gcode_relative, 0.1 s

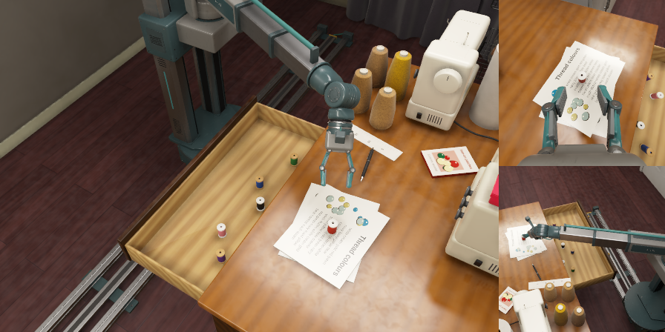R 832 -511 901, 30 -64 -71, -91 -42 0, 53. Camera 1084 -1235 1836, -39 53 -75, 84 54 -5

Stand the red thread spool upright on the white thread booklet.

G91 G1 X-0.6 Y0.4 Z1.4
